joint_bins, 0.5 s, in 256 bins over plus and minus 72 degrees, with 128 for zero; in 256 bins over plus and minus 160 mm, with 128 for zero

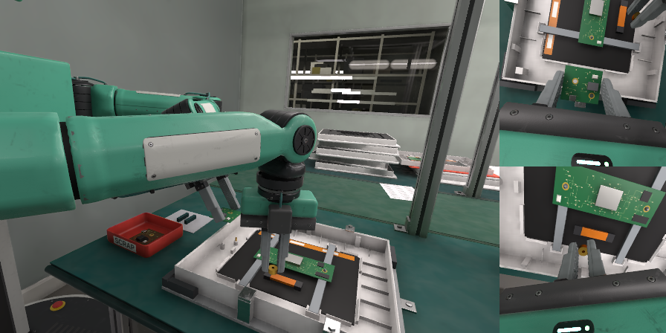R joints 84 18 -83 64 -97 92 -53, 732 -102 53, 0 1 -100, 99 15 0, 14. L joints 88 25 -90 107 -122 77 70, 624 10 84, 50 -14 -85, -26 -96 0, 55. Torso joints 485. Base. Camera 745 -466 308, -15 96 -25, 98 17 5

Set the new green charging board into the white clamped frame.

128 128 128 128 128 128 128 0 122 125 125 121 122 123 128 116 128 128 128 128
